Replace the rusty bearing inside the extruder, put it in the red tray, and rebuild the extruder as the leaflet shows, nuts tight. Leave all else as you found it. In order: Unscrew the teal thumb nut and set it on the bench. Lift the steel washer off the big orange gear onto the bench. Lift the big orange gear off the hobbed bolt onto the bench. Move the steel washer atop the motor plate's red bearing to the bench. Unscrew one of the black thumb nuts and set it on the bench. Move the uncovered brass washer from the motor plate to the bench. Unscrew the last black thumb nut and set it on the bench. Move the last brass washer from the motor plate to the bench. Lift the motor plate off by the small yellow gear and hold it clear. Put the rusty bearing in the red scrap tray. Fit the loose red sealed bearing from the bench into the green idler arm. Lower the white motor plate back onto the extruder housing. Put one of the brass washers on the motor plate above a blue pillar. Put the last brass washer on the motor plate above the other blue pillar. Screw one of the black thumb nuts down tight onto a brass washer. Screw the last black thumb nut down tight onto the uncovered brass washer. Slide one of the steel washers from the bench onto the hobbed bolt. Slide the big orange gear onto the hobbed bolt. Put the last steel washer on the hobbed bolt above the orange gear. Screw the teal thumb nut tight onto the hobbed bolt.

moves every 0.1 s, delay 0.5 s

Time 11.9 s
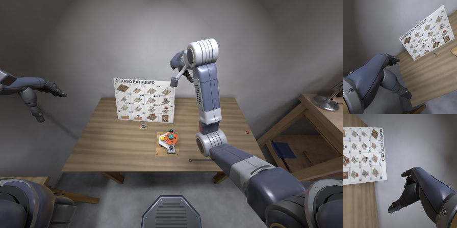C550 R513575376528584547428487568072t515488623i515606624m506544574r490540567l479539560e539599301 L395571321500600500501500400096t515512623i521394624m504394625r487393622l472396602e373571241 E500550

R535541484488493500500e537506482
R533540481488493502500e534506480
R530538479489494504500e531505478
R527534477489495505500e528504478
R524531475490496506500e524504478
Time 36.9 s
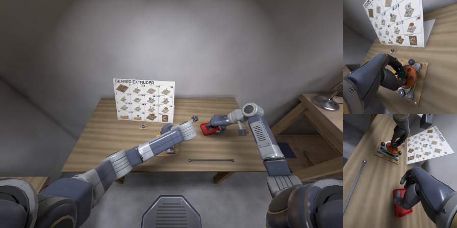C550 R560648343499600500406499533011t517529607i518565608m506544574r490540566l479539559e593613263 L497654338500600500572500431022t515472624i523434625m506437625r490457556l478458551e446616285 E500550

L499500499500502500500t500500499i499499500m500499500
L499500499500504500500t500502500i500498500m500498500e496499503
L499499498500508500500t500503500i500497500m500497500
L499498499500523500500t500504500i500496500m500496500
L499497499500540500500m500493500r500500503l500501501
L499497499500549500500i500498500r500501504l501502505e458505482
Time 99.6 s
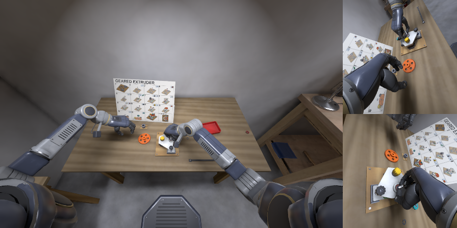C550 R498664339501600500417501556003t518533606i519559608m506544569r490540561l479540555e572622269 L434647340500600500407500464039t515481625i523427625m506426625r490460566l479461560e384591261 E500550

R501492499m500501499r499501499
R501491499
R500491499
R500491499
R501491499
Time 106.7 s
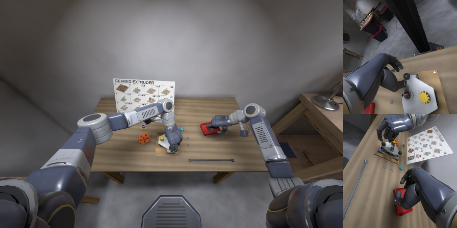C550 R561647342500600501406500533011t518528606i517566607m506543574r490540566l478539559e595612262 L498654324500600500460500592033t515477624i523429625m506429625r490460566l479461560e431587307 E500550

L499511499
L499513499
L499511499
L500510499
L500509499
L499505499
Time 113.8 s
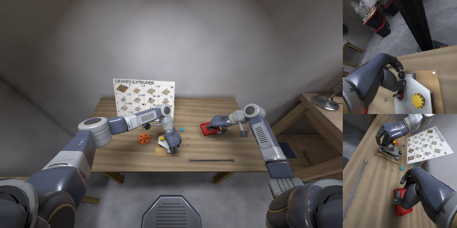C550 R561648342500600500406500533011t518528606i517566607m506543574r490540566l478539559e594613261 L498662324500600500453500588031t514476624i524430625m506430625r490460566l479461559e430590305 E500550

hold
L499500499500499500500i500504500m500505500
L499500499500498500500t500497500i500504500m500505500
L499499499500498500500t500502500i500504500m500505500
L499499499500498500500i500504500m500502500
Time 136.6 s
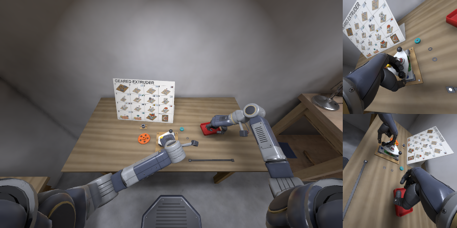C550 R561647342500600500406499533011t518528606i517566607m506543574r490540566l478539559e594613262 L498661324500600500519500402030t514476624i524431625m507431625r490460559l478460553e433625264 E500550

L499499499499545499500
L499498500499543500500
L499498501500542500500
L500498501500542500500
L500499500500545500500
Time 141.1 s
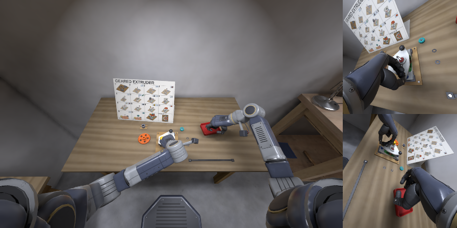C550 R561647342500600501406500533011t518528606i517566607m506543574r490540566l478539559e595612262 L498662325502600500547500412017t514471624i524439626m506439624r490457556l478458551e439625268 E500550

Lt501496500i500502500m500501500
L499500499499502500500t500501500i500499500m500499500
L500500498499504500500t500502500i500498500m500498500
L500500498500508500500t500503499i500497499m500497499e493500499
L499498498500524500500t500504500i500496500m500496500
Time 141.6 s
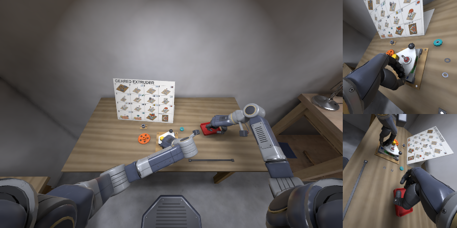C550 R561647342500600501406500533011t518528606i517566607m506543574r490540566l478539559e594613262 L498661325500600501570501429017t514471624i524439626m506438624r490457556l478458551e446623274 E500550

L499497498499541500500t501503500i500493500m500494500r500501502l500501501
L499497498500547500500i500495500r500502506l501502505e470510465
L499498499501546500500r500502504l500502504
L499499500500544500500r500503504l501502504e477502472
L499499502500545500500r500502504l501502503e470494492
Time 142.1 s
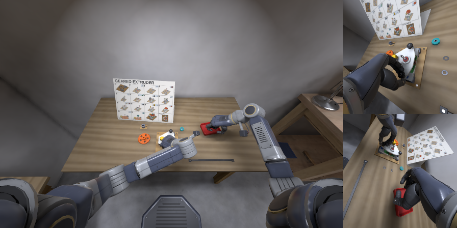C550 R561647342500600500406500533011t518528606i517566607m506543574r490540566l478539559e594613262 L498661324500600500565500424022t513473624i524436626m506436625r490457556l478458551e444623273 E500550

L498499502501547500500m500500501
L498500500500547500500l500500502e454475530
L498500499500547500500r500500502
L498500499499546500500
L499499499499545500500r500499501l500499501
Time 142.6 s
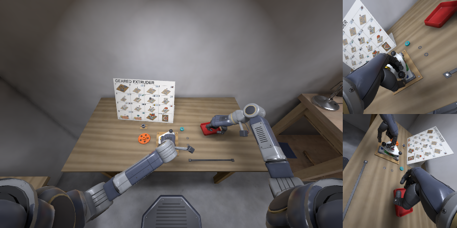C550 R561647342500600501406500533011t518528606i517566607m506543574r490540566l478539559e595613262 L498660324500600499488499401031t514476624i524430626m506430625r490460561l478461555e430627257 E500550

L500498500500545499500r500499501
L500498501500545499500
L500498501500546500500
L500498500500549500500
L500499499500552499500
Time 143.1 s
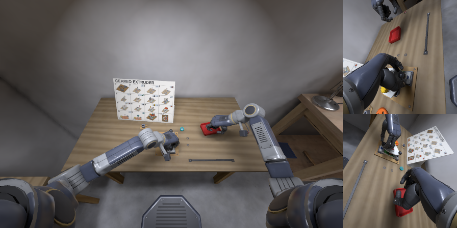C550 R561647342500600501406500533011t518528606i517566607m506543574r490540566l478539559e595613262 L498661324499600500415499447031t514476624i524430626m506430626r490461565l479462559e409612272 E500550

L499501499499554499500
L499503500500552500500e547482531
L499502500500534500500
hold
hold
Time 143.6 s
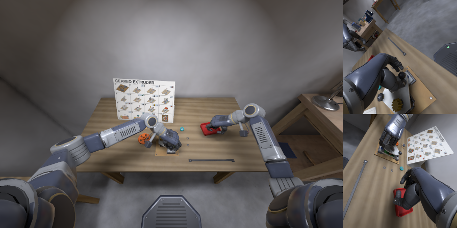C550 R561647342500600501406500533011t518528606i517566607m506543574r490540566l478539559e595613262 L498661324499600501405499532031t514476624i524430626m506430626r490460566l478461559e412598292 E500550

L498499499501500500500
Lt501497500i500504500m500504500
Lt501496500i500506500m500506500
L500500500500499500500t500496500i500506500
Lt500496501i500506500m501506500
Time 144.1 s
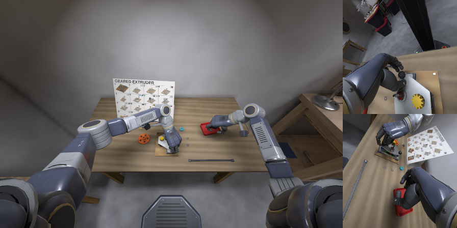C550 R560648342500600500406500533011t518528606i517566607m506543574r490540566l478539559e594613261 L498662324500600499449500586031t514476624i524430626m506430626r490460566l478461559e429592304 E500550

L499499498500498500500t500496500i500506500m501506500
Lt500501500i500501500m500503500
L498500499500498500500t500495498i499503498m500502498
L499500499500496500500t501489497i499504498m499503497r500500497l501500498
L500499499500492499500t502486496i499506498m500505497
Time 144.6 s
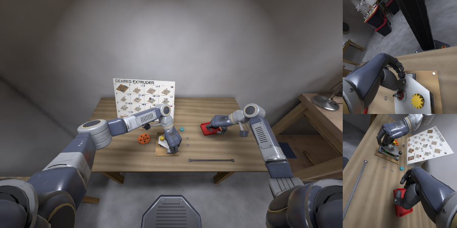C550 R561647342500600500406500533011t518528606i517566607m506543574r490540566l478539559e594613262 L498662324500600500449500586022t515472624i524436626m506435626r490460566l478461559e429592304 E500550

L500498499501475499500t502488497r500500497l501500497
L500498498500456500500r500500497e462513476
L500498498500448500500r500500497l501500498
L500498499500447500500r500500497l500500498
L500498499500450500500e472511470
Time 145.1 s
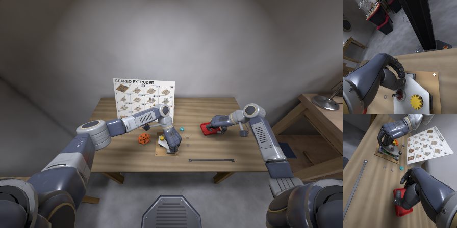C550 R561647342500600501406500533011t518528606i517566607m506543574r490540566l478539559e594613262 L498662324500600500445500583019t515472624i524438625m506438625r490460565l479461559e428593304 E500550

L501498499500454500500r500500497l500500498
L501498500500457500500
L500499500500457499500t503489497r500499498l500499498
L499499500500456499500
L499500500500454500500
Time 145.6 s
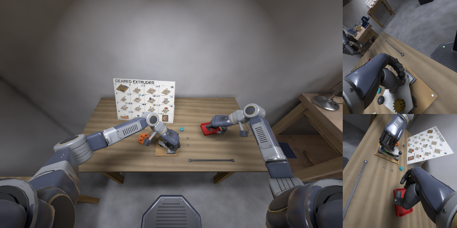C550 R561647342500600501406500533011t518528606i517566607m506543574r490540566l478539559e595613262 L498661324499600500402499522018t514471624i524439625m507438625r491460561l479461555e411600290 E500550

L499500500500452501500t504489497r499499499l500499499
L499500499500451501500
L498501498500452501500
L498502497500453501500r500498499l500499499e538512497
L498503497500456501500
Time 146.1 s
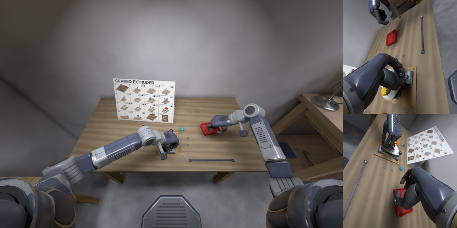C550 R561647342500600500406500533011t518528606i517566607m506543574r490540566l478539559e595613262 L498661324501600500419500442018t514471624i524439625m507438625r491459557l479460552e408611273 E500550

L498502498500457501500e526496531
L498502498499454501500
L499501499499452501500
L500500499499465501500
L500499499500484501500
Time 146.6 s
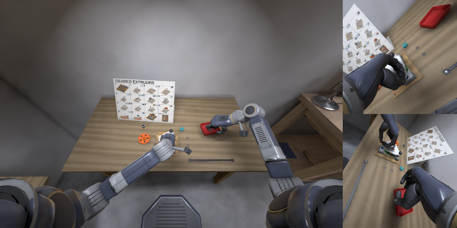C550 R561647342500600501406500533011t518528606i517566607m506543574r490540566l478539559e594613262 L498661325501600500496500400018t515471624i524438625m507438625r490458556l478459551e429626258 E500550

hold
hold
hold
hold
L500500499499501500500t503491498i499504499m499504499
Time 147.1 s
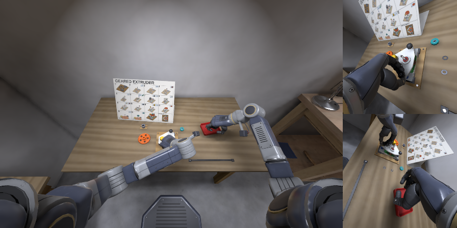C550 R561647342500600501406500533011t518528606i517566607m506543574r490540566l478539559e594613262 L498661325501600501568500427018t515471624i524439625m507438625r490457556l478458551e445623273 E500550

L499500499499503500500t501497500i500501500m500501500
L499500499500505500500t500501500i500499500m500499500
L500499498500509500500t500502500i500498500m501498500e493500499
L500497498500526500500t500503500i500497500m500497500
L499497499500543500500t500504500i500496500m500496500
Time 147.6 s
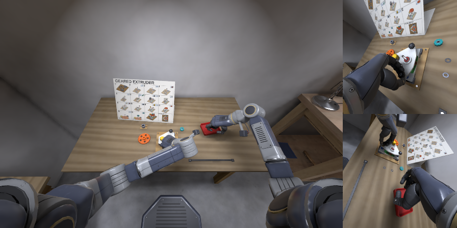C550 R561647342500600501406500533011t518528606i517566607m506543574r490540566l478539559e595613262 L498661325500600501571500429018t515471624i524439625m507438625r490457556l478458551e446623274 E500550

L498497498500547500500t500503500i500494500m500495500r500502504l500502504e469509464
L499497499501545500500m500496500r500501504l500501503
L499499500501545500500r500502507l501502506e474501477
L499499501500547500500r500500504l501500503
L498499502500548500500i499500500r500500503l500500503e456480519
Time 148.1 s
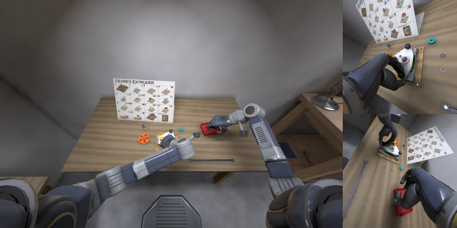C550 R561648342500600500406500533011t518528606i517566607m506543574r490540566l478539559e594613262 L498661324500600500553500415023t514473624i524436625m507435625r490457556l478458551e441624271 E500550

L499500500500548500500r500500502l500500502
L498501499500547500500t501500500r500500502
L498500499499547500500
L499498499499546500500r500501501l500500501
L500498501500545500500r500501501
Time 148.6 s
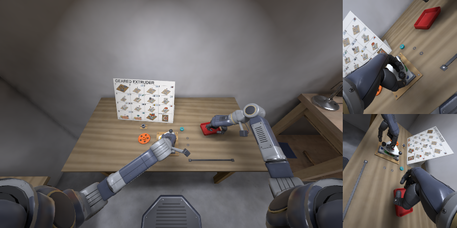C550 R561647342500600501406499533011t518528606i517566607m506543574r490540566l478539559e594613262 L498660325500600500468500405031t514476624i524430626m507430625r490459563l479460556e425625258 E500550

L500498501500544499500
L500498501500546499500l501501501
L500498500500550500500
L500499499500552500500
L500499499500553499500
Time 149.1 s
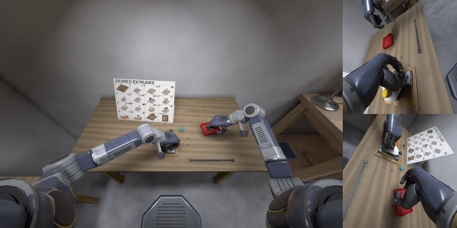C550 R561647342500600501406500533011t518528606i517566607m506543574r490540566l478539559e595613262 L498661324499600500406499467031t515476624i523430625m507430625r490459565l478460559e406605280 E500550

L499500499500553499500e548482530
L499502499500553500500
L499502500500541500500
L499501499500519500500
L498500499
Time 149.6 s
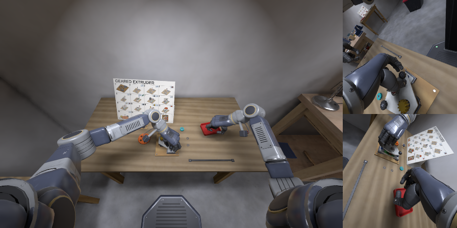C550 R561647342500600501406500533011t518528606i517566607m506543574r490540566l478539559e595613262 L498661324499600501416499554031t515476624i523430625m507430625r490460566l479461560e417596297 E500550

hold
hold
hold
Lt500496500i500504500m500504500
Lt500495500i500505500m500505500
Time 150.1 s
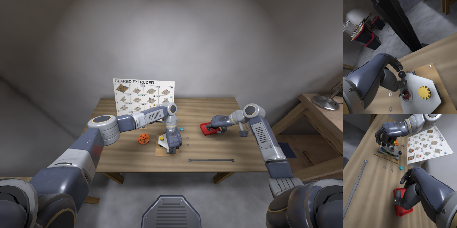C550 R560648342500600500406500533011t518528606i517566607m506543574r490540566l478539559e594613261 L498661324500600500478500598031t515476624i523430625m507430625r490460566l479461560e437589307 E500550

L499500499500499500500i500505500m500505500
L499499499500498500500t500496500i500505500m500505500
L499499499500498500500t500496500i500505500m500505500
L499499499500498500500t500499500m500501500
L499499499501496500500t500497499i500502499m499502499l500500499
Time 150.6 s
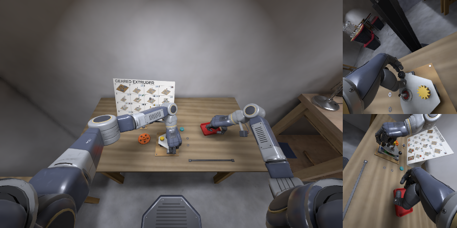C550 R561648342500600500406500533011t518528606i517566607m506543574r490540566l478539559e594613262 L498661324500600500478500598030t515476624i523431626m507431625r490460566l479461560e438589307 E500550

L499499499501491500500t501492498i499504499m499504498r500499498l500500498e491500499
L499499499500474500500t501490497i499504498r500500497l501500497
L500499498500456500500t501493498r500500497e459514482
L500499498500449499500t501492498i499505498m500504498r500500497l501500497
L500498498500448499500m500504499r500500497e456516470
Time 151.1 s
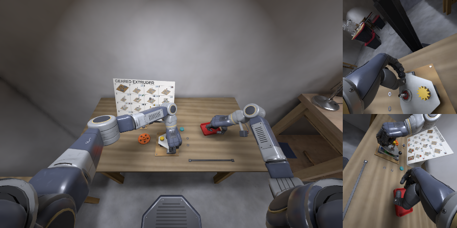C550 R561648342500600501406500533011t518528606i517566607m506543574r490540566l478539559e594613262 L498661324500600500475500597020t515471625i524437626m507437626r490460566l479461560e437589307 E500550

L500498499500448500500r500500497l500500498
L501498499500450500500t502491498r500500497l500500498
L501498499500453500500t502489498i499506499m500505499l500499498e476509475
L501498500500456500500t502488497m500505498r500499498l500499498
L501499500500457499500
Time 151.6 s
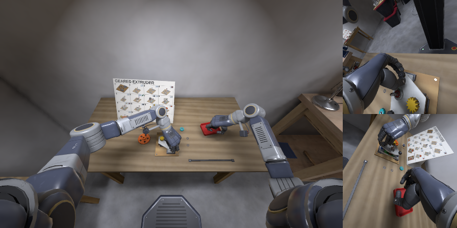C550 R561647342500600500406500533011t518528606i517566607m506543574r490540566l478539559e595613261 L498661324500600500426499567018t515470624i524438625m506438625r490460562l479461556e421595300 E500550

L500500500500457499500r499499498l500499499
L499500501500456500500i499506498l500499499
L499500501500453500500
L498500500501451501500r500498499l500499499
L498500499500451501500
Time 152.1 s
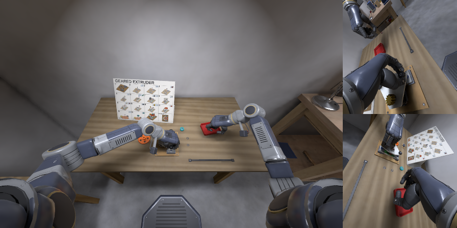C550 R561647342500600500406500534011t518528606i517566607m506543574r490540566l478539559e595613262 L498661324499600500402499481017t514470624i524438626m506438626r491460558l479460553e405601285 E500550

L498501498500452501500
L498503497500454501500e536509503
L498503497500456501500
L498502499499456501500e528494533
L498502499499453501500
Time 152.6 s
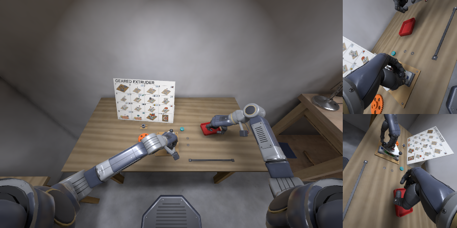C550 R561647342500600501406500533011t518528606i517566607m506543574r490540566l478539559e595613262 L498660325501600500450501413017t514470624i524438625m506438625r490458556l478459551e417620264 E500550

L499501499500454501500
L500500499500472501500
L500500498499491501500
Lt504488497
L498500499
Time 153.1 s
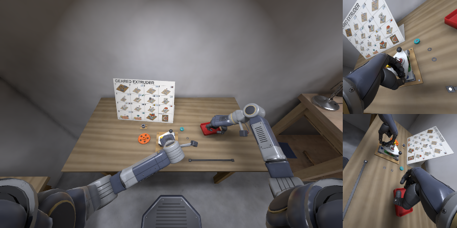C550 R561647342500600500406500533011t518528606i517566607m506543574r490540566l478539559e595612262 L498661325501600500534500406017t514470624i524438625m506438625r490457556l478458551e436625266 E500550

hold
hold
L500498499
L499496499
L499493499t501488497
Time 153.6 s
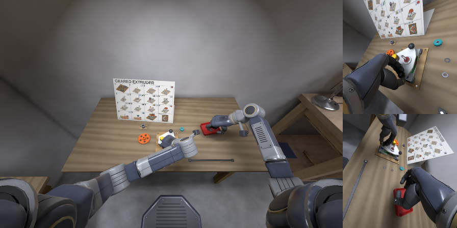C550 R561647342500600501406500533011t518528606i517566607m506543574r490540566l478539559e594613262 L498661325500600501570500429017t515470624i524438625m506438625r490457556l478458551e445622274 E500550

L499491499
L499492499
hold
hold
L499499499
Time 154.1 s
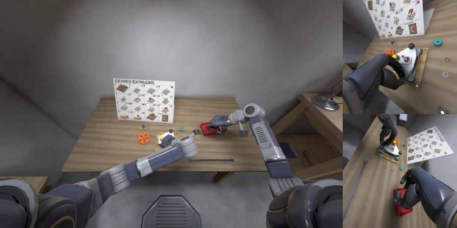C550 R561647342500600500406500533011t518528606i517566607m506543574r490540566l478539559e594613262 L498661324500600500570500429017t516470624i524438625m506439625r490457556l478458551e446622274 E500550

L499493499500501500500e498497505
L499487499500504500500t500488497i499507498m500504499
L499486499500514500500
L499487499500524500500
L498489498500531500500
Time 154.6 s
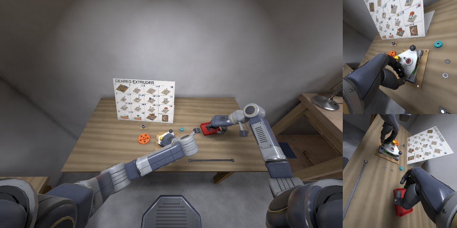C550 R561647342500600500406500533011t518528606i517566607m506543574r490540566l478539559e594613262 L498658325500600500570500429017t516470624i524438626m506438625r490457556l478458551e446622275 E500550

L498491498500535500500e473505484
L497493499500535500500e472504482
L494494499500533500500e474503479
L489496499500529500500e476503477
L483498499500524500500e476502476
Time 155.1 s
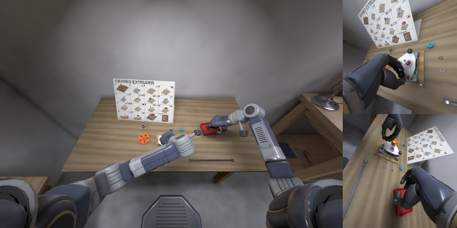C550 R561648342500600500406500533011t518528606i517566607m506543574r490540566l478539559e594613262 L498652325500600500549500413017t515470624i524438626m506438626r490457556l478458551e441622275 E500550

L477499499500523500500e469496481
L473499499500524500500e458487489
L468502499500527500500e449478494
L463508498500532500500e441467495
L460515497500535500500
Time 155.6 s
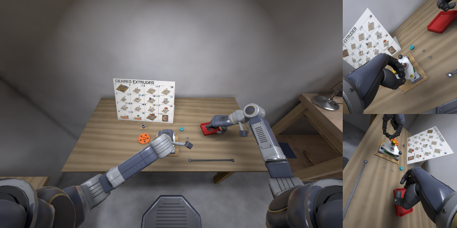C550 R561648342500600500406500533011t518528606i517566607m506543574r490540566l478539559e594612262 L494649324500600500490500401017t515470624i524438626m506438626r490457556l478458551e428624264 E500550

L459523497499535500500
L461529499499533500500
L465533501500529500500e478469509
L473533501501523499500
L486530500500513499500
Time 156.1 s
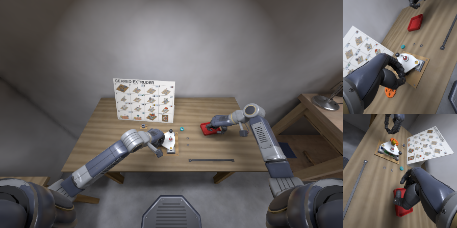C550 R561647342500600500406500533011t518528606i517566607m506543574r490540566l478539559e595613262 L479651324500600501440500420017t515470624i524438626m506438626r490457556l478458551e404615257 E500550

L496523499
L501515498
L500509499
L500507499
L500505499
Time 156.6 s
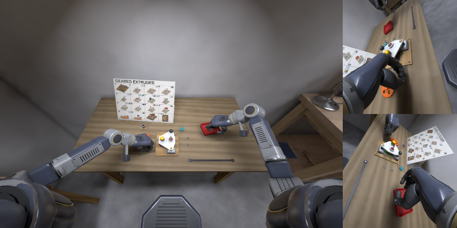C550 R561647342500600500406500533011t518528606i517566607m506543574r490540566l478539559e595613262 L461668323500600500408500461017t515470624i524438626m506438626r490457556l478458551e386596259 E500550

hold
hold
Lt501493498i499504499m500503499
Lt500499500i500501500m500501500
Lt500501500i500499500m500499500
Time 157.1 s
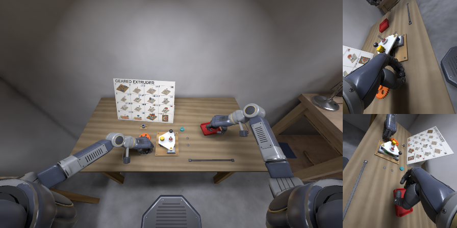C550 R561647342500600501406500533011t518528606i517566607m506543574r490540566l478539559e595613262 L460675323500600500407500463017t515470624i524438626m506438626r490457556l478458551e389600259 E500550

Lt500502500i500497500m500497500
Lt500503500i500496500m500496500
Lt500506500i500493500m500493500r500501501l500501501
Lt500510500i500491500m500491500r500501502
Lt500509500m500494500r500502506l501502505
Li500497500r500501504l501501504
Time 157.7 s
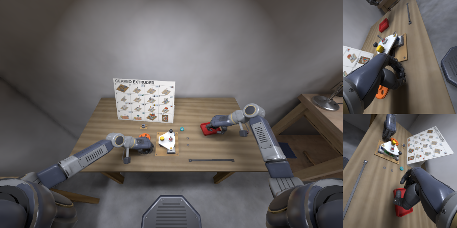C550 R561647342500600500406500533011t518528606i517566607m506543574r490540566l478539559e595613262 L461675323500600500407500463019t515471625i524437626m506438626r490457556l478458551e389600259 E500550

Lt500499500
R497500498500499500500 Li500501500r500500502l500500502
R489501496
R478502493500498500500 Lr500500502l500500502
R465504490500497500500 Lt500499500r500500502l500500502
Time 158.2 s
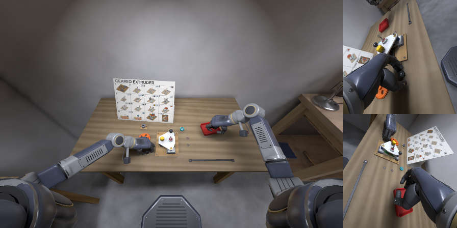C550 R561647342500600500406500533011t518528606i517566607m506543574r490540566l478539559e595613262 L461675323500600500407500463038t515480625i524427626m506428626r490459559l478460553e389600259 E500550

R456505487500497500500e489508500 L500497499r500500502
R452506486500496500500e489508500 L500491499r500500502l501500502
R450506486500496500500e486508502 L499483500
R450505485500496500500e485507504 L498474501r500501501
R450504485500496500500e486505506 L493470504
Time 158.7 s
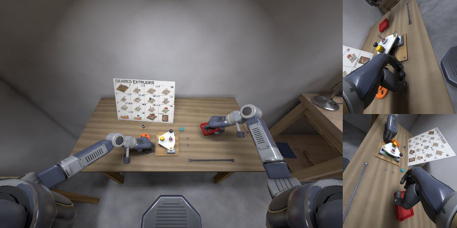C550 R556648340500600500405500532011t518528606i517566607m506543574r490540566l478539559e593614262 L460675323500600500407500463037t515480625i524427626m506428626r490459563l478461557e389600259 E500550

R450503485500496500500e487504509 L480473511
R450501486500496501500e487502512 L470476518500501500500
R451500486501496501500e487501514 L464476522
R456503487501496500500 L463476523500501500500
R468511490 L465476522e495486508
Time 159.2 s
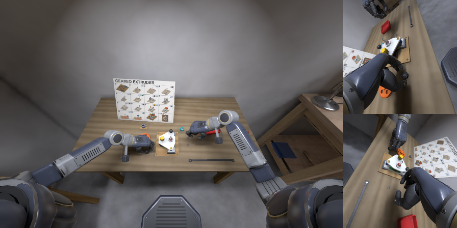C550 R530651333500600500403500525011t518528606i517566607m506543574r490540566l478539559e586618262 L460668323500600500407500463037t515479625i524428626m506428626r490459566l479461560e387597259 E500550

R481518494500499501500 L470479519500501500500e496486509
R493519497 L479485513
R500515498 L488491507
R502508499500500500500 L495495503
L499498500
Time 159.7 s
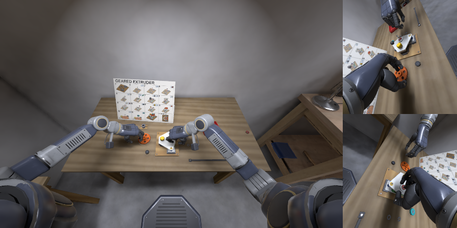C550 R503653326500600500401500517011t518528606i517566607m506543574r490540566l478539559e579619269 L444654334500600500407500464037t515479625i524428626m506428626r490460566l479461560e382589260 E500550

hold
hold
hold
hold
R502499499 L502499499
